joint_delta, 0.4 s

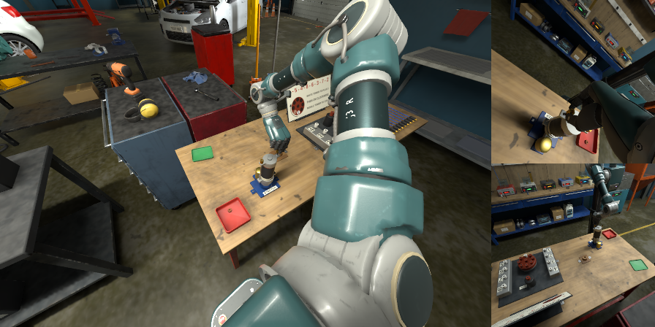R joints -50 134 6 81 -42 88 2, 401 -442 1080, -3 2 -100, -99 10 3, 1, tips 15 37 124, 16 59 126, 7 45 63, -10 43 56, -22 42 51. Torso joints 833. Base. Head -38 50. Camera 115 -53 1549, 50 -39 -77, -62 -79 0

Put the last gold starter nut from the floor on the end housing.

R490499502499499492500499t502512496i502488496m500500500r500500500l501499501 B500500500 E501500
